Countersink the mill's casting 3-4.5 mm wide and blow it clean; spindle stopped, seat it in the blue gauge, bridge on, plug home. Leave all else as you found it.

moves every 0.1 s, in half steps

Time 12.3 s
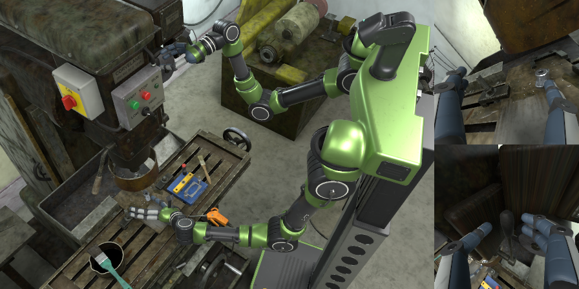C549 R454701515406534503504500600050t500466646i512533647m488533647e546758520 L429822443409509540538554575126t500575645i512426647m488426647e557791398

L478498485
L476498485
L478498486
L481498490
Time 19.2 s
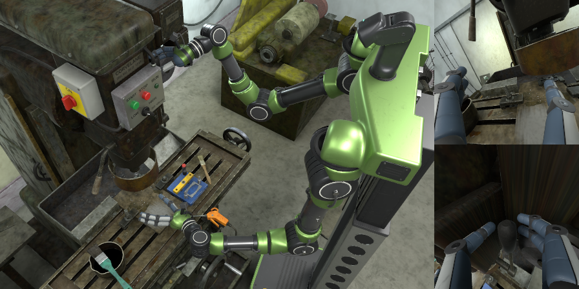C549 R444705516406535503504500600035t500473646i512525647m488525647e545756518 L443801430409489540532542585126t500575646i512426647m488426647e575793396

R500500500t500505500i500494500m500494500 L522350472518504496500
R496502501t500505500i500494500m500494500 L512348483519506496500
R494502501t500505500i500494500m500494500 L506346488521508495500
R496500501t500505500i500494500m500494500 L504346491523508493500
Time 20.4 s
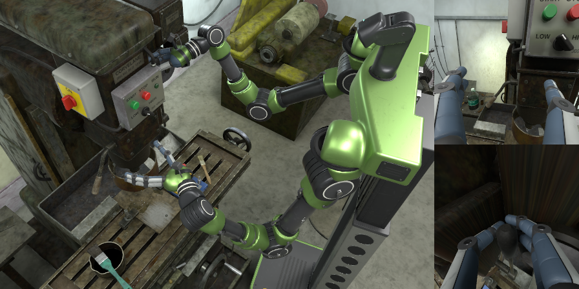C549 R441706516406535503504500600000t500489646i512506647m488506647e544756518 L446723422412486545545504589126t500575646i512426647m488426647e547788391

Rt500503499i500498499 L489346507517508492500
Rt500512494i500491496m500490496 L481356515513508493500
Rt500519488i500484492m500483491 L465396527509506496500
Rt500514492i500488494m500486493 L455440535505504497500
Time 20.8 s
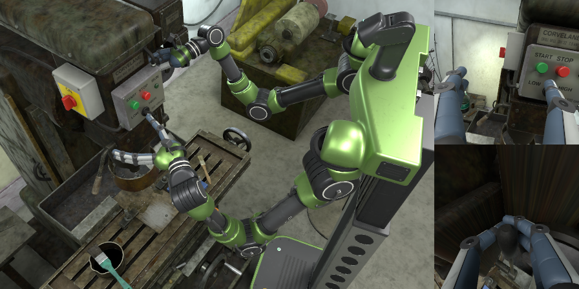C549 R441706516406535504504500600000t500495644i512502645m488503646e544756518 L442695424414486549550492586126t500575646i512426647m488426647e525778388

Rt500514492i500489494m500487493 L455476535
Rt500515491i500487493m500485492 L466490530
Rt500518490i500485492m500483491 L476496522
Rt500520487i500483490m500481489 L485498516
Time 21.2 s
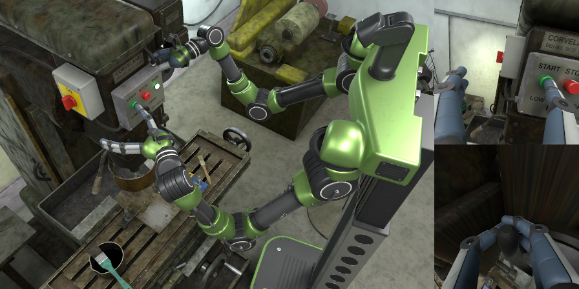C549 R441706516406535504504499600000t500496643i512500644m488502645e544756518 L435692429414487549551490586126t500575646i512426647m488426647e520774391

Rt500522486i500482489m500479488 L492498510
Lt500499500
hold
Lt500498500
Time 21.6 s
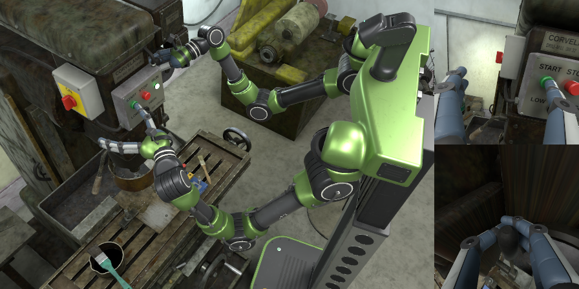C549 R441706515406534504503499600000t500497642i512499644m488501645e544756518 L434692430415486550552491585126t500576645i512426647m488426647e519774391

hold
hold
Rm500480488 L514502497t500498501
L532506487
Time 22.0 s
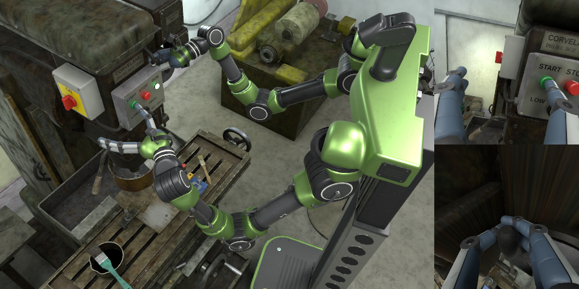C549 R441706515406535504504499600000t500497642i512499644m488501645e544756518 L434692430415486551552490585126t500576645i512426647m488426647e519774391

L554520469
R509498502t500521487 L571540459497494503500
Rm500480488 L565574460493494506500
L548608477490492509500t500501500
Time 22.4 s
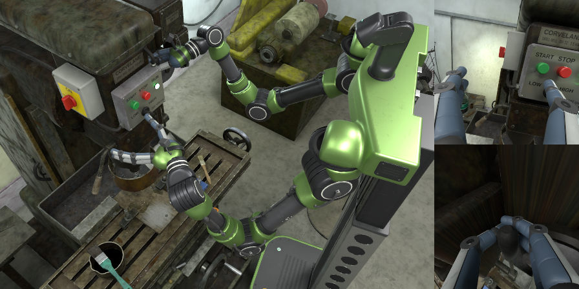C549 R441706516406535504504499600000t500497642i512499644m488501645e544756518 L443699423414486548550492586126t500574646i512426647m488426647e529780389

L527632492486492509500
R509498502500500502500 L515642501484492510500
R519498496504500507500 L506644507479492509500
R535498484507500513500 L504644509479492507500
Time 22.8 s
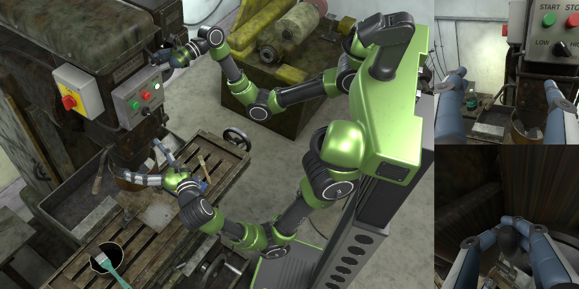C549 R441706515406533504504499600000t500497642i512499644m488501645e545757518 L446723422412485545545503589126t500575646i512426647m488426647e551789392

R558500468513500522500 L503642512479494507500
R576504456519500528500t500520488 L505642511479494507500
R587510449522500532500 L503642512478494509500
R589518449522500534500 L502642510478494509500
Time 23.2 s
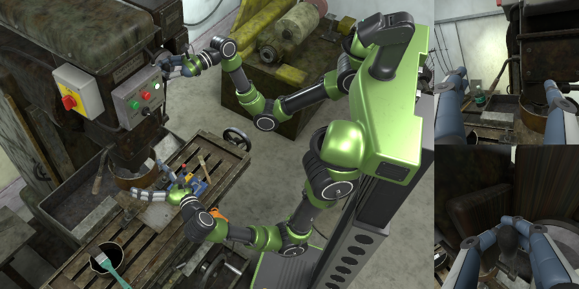C549 R452706508402518507505489599000t500497642i512499644m488501645e553767512 L446749424411486543541517590126t500575646i512426647m488426647e566792395

R587524449522500534500m500479487 L501642512477494507500
R585528450523498536500 L501642512477492507500
R583534452523500536500 L501642512477492507500
R581540453523500536500 L501640512479492507500
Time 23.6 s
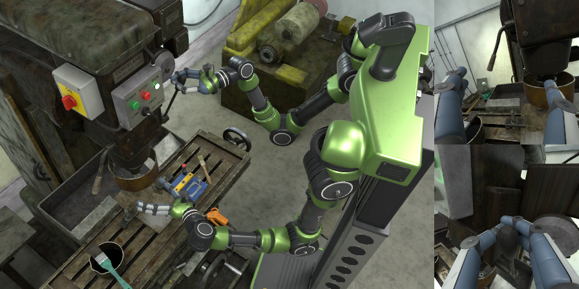C549 R464710500400500507507478597000t500497642i512499644m488501644e570780505 L445772425410487542537530588126t500575646i512426647m488426647e574793396

R579546453522500534500 L497634515481494506500
R578552455524500533500 L491628523482496504500
R575558458524500533500 L482616529486498503500
R571562459523498536500 L473604535490498500500
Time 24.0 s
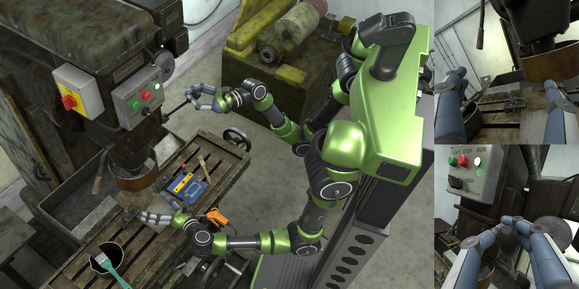C549 R478719490403476506514464592000t500497642i512499644m488501644e593790500 L443799429409488540532542585126t500575646i512426647m488426647e575793396

R567566462523498536500 L470596540
R562568465522500534500 L467586543495498497500
R551562474519500528500 L471572535
R541550480515500521500 L478552528497500497500
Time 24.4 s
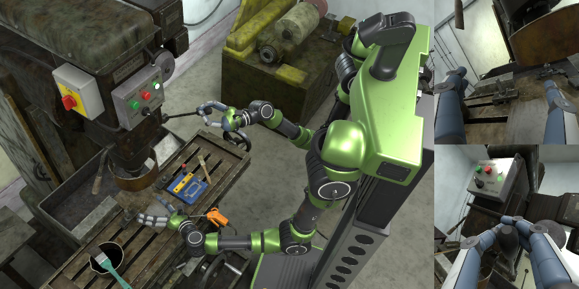C549 R486729484409458501521456588000t500497642i512499644m488501644e615793499 L438813435409489540531544584126t500575646i512426647m488426647e567792396

R528530489509500514500 L489530517
R518514496
Rm500479486
R509500502
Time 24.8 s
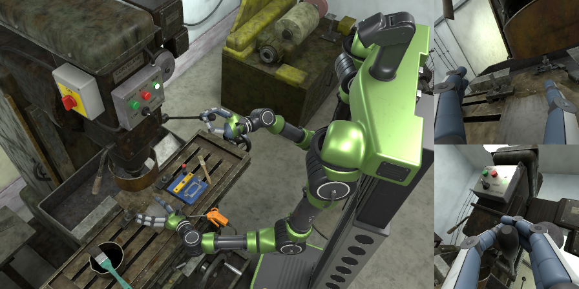C549 R490734482413451499525453585000t500497642i512499644m488501644e620793499 L435819438409491540532544584126t500575646i512426647m488426647e564792397

hold
Rm500479487
hold
R512506499500500502500
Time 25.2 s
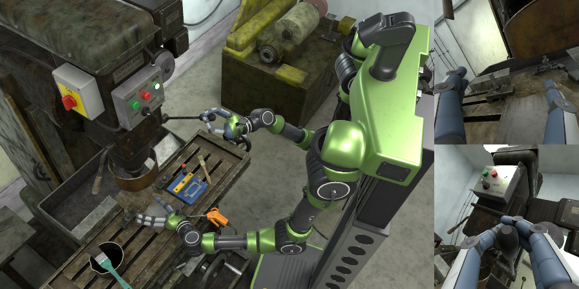C549 R490734482413451498525453585000t500497642i512499644m488500644e620793499 L436819438409491540532544584126t500575646i512426647m488426647e564792397

R519522494506500509500
R526536490509500514500
R528542489510500516500
R526540490510500516500
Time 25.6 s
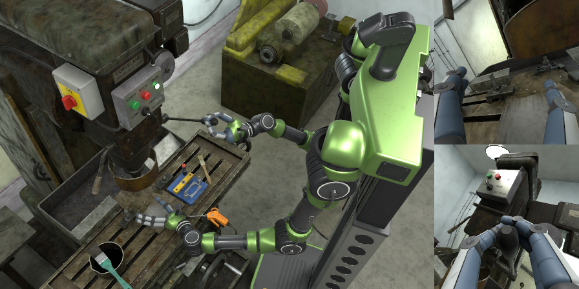C549 R492739480416446496528451583000t500497642i512499644m488500644e625792499 L436819438409491540532544584126t500575646i512426647m488426647e564792397

R524540490510500516500
R523536493509500514500
R518528496t500519489m500478486
Rt500522485m500480488
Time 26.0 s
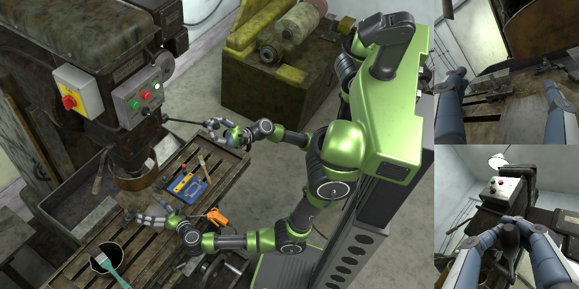C549 R494742478421439493532450580000t500498642i512499644m488502645e627792499 L435819438409491540532544584126t500575646i512426647m488426647e564792397

R516522498m500479488
hold
Rt500521486
hold
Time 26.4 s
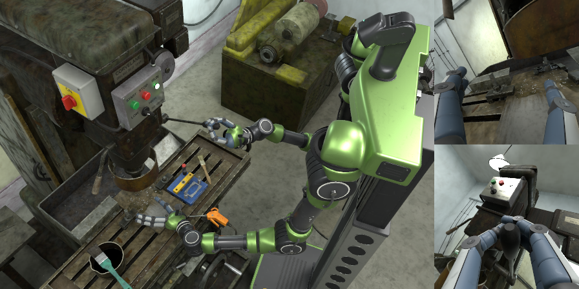C549 R494742478422438492532449580000t500498642i512500644m488503646e627792499 L435819438409491540532544584126t500575646i512426647m488426647e564792397

hold
hold
hold
hold
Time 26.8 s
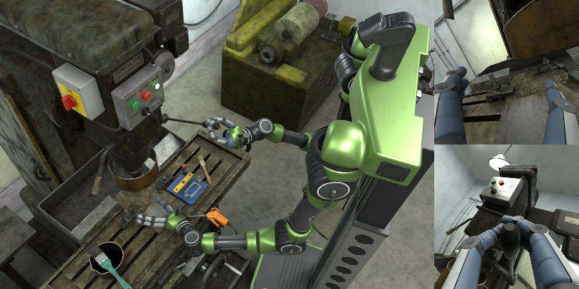C549 R494742478422438492532449580000t500498642i512500644m488503646e627792499 L435819438409491540532544584126t500575646i512426647m488426647e564792397

hold
hold
hold
hold
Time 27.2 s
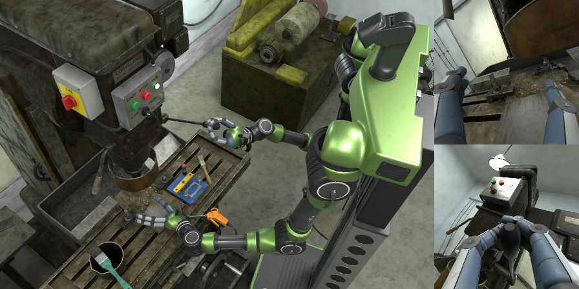C549 R494742478422438492532449580000t500498642i512500644m488503646e627792499 L436819438409491540532544584126t500575646i512426647m488426647e564792397

hold
hold
hold
hold
